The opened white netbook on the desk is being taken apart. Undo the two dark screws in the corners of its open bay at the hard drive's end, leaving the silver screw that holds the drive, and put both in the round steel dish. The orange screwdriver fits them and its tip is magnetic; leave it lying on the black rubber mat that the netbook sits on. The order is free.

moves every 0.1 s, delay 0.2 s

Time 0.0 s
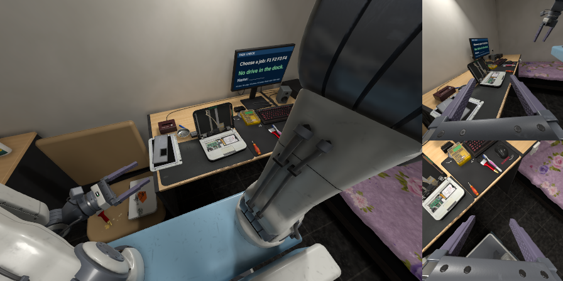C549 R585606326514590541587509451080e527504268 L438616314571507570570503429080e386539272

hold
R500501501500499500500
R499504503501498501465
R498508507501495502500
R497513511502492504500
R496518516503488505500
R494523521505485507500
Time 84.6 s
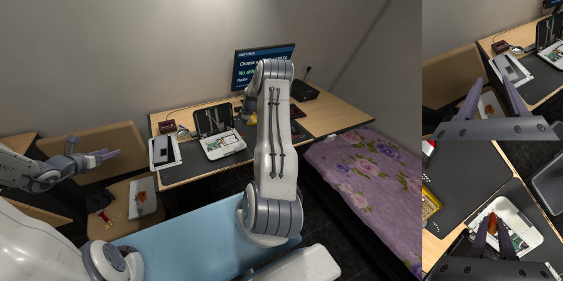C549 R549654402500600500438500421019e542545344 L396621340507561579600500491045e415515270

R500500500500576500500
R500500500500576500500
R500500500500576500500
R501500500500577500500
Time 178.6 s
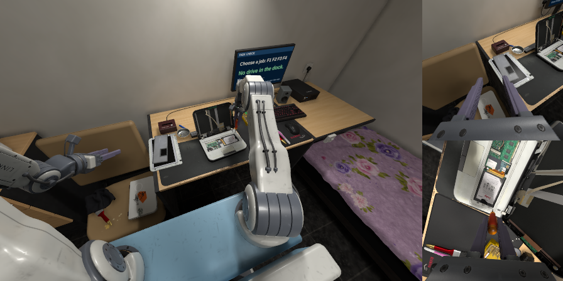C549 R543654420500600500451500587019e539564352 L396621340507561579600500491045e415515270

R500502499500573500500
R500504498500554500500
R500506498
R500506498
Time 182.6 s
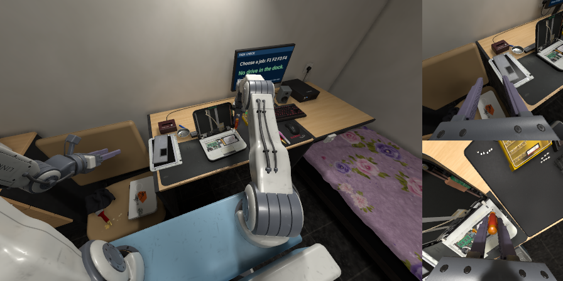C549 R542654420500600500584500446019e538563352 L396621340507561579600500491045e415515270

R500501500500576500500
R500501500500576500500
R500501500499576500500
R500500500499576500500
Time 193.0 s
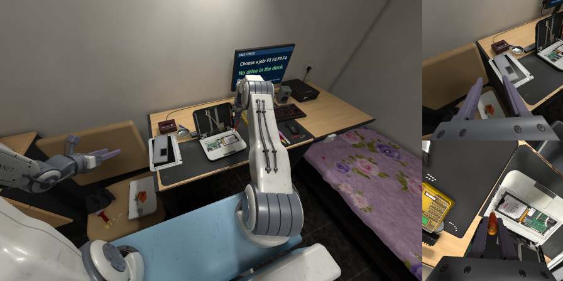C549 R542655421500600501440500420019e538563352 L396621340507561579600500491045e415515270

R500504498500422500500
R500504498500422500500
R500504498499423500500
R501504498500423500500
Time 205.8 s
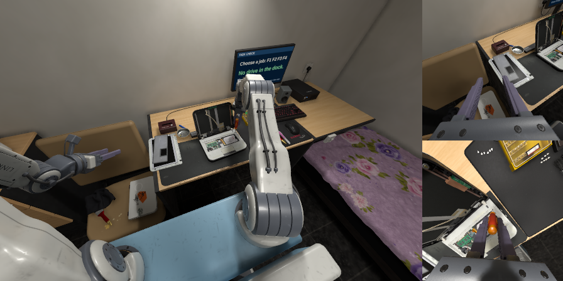C549 R542654420500600500589500454019e538562352 L396621340507561579600500491045e415515270

R500501500500576500500
R500501500499576500500
R500501500499576500500
R500501501499576500500
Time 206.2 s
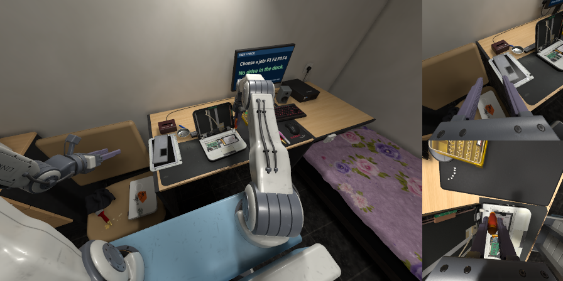C549 R542654421500600501532501405019e539563352 L396621340507561579600500491045e415515270

R500501501500576499500
R500500501500576499500
R500499500500576499500
R501499500500576500500
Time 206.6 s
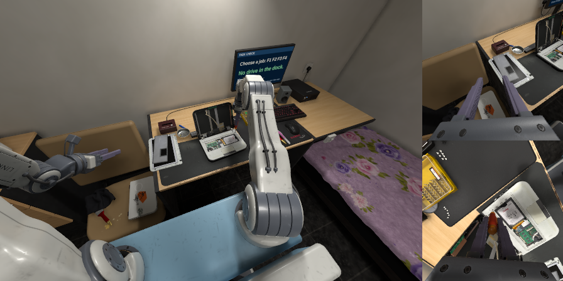C549 R542654421500600500444500417019e538564352 L396621340507561579600500491045e415515270

R501500500500577500500
R501500500500577500500
R501500500500577500500
R500500499500576500500
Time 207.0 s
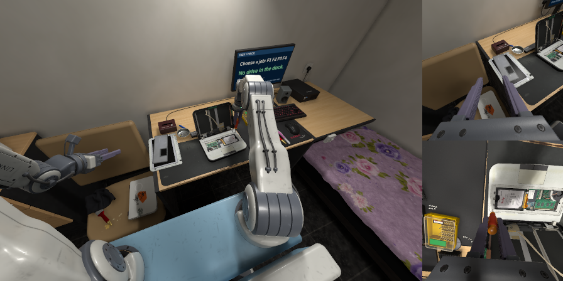C549 R542654421500600500404500474019e538564352 L396621340507561579600500491045e415515270

R500500499500576500500
R500500499500576500500
R500500500500576500500
R500500500500576500500
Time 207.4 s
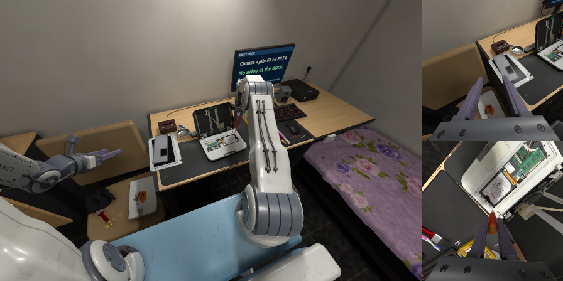C549 R543654421500600500415500552019e539564352 L396621340507561579600500491045e415515270

R500500500500576499500
R500501499500576499500
R500501499500573499500
R500504498500554500500
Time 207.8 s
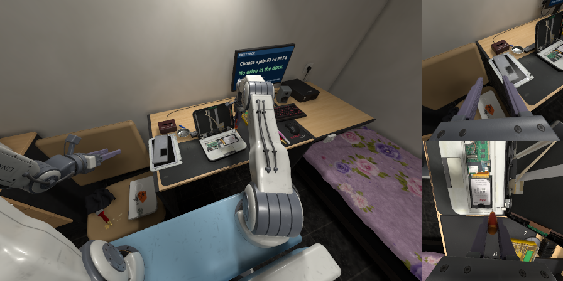C549 R543654421500600500479500598019e539564352 L396621340507561579600500491045e415515270

R500506498
R500506498
R500505499500505500500
R500505499
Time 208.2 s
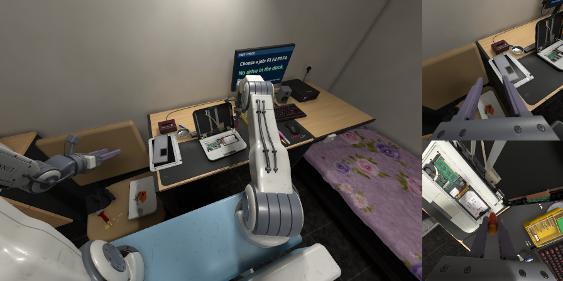C549 R543655420500600500544500590019e539564352 L396621340507561579600500491045e415515270

hold
hold
R500505499500499500500
hold
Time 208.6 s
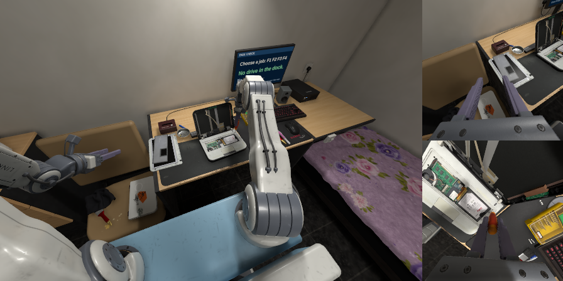C549 R543655420500600500546500589019e539564353 L396621340507561579600500491045e415515270

hold
hold
hold
R500505499500477500500
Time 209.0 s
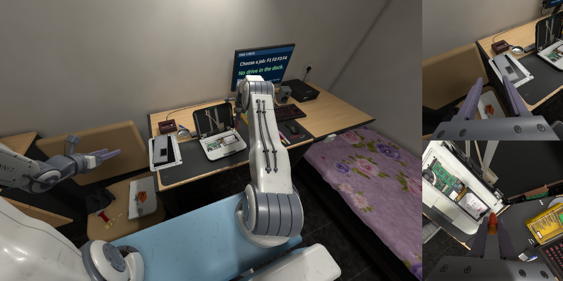C549 R543655420500600500546500589019e539563352 L396621340507561579600500491045e415515270

R500504499500454500500
R500504499500435500500
R500504499500427500500
R500504499499424500500
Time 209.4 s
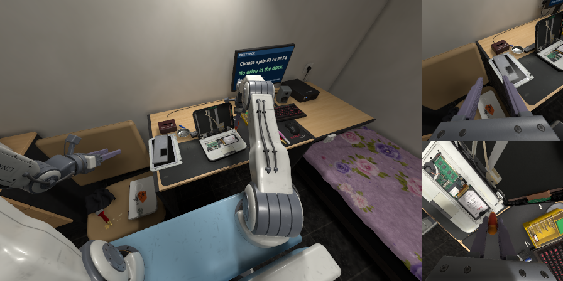C549 R543655420500600500531500595019e539563352 L396621340507561579600500491045e415515270

R499504499499423500500
R499504499499422500500
R499504499499422500500
R499504499499422500500
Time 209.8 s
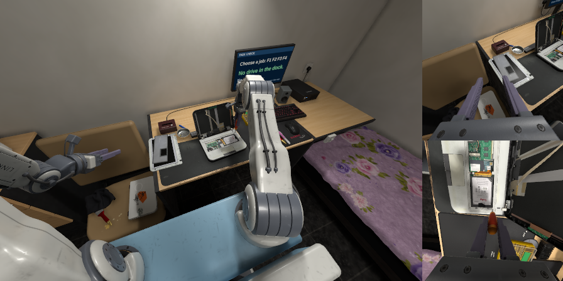C549 R543655420500600501455499589019e539563352 L396621340507561579600500491045e415515270

R499504499499422500500
R499504498499422500500
R499504498499422500500
R499504498499422500500
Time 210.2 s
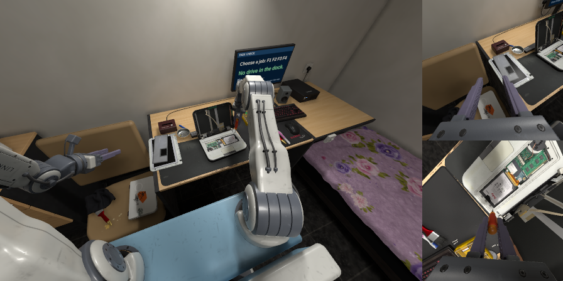C549 R542655421500600501402500519019e538564353 L396621340507561579600500491045e415515270

R499504498499423500500
R500504498499423500500
R500504498500423500500
R500504498500422500500
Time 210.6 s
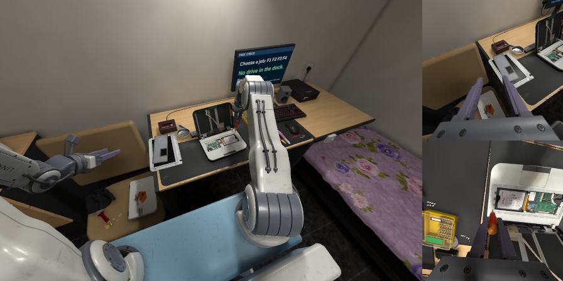C549 R542655421500600501413500450019e538564353 L396621340507561579600500491045e415515270

R500504498500422500500
R500504498499422499500
R500504498499422499500
R500504498500422499500
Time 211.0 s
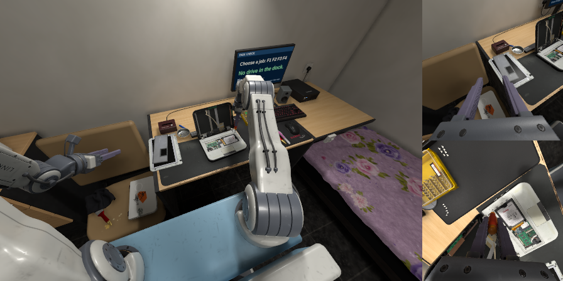C549 R542655421499600501487501401019e538563352 L396621340507561579600500491045e415515270

R501504498500422500500
R501504498500422500500
R501503499499426500500
R501499500500445500500
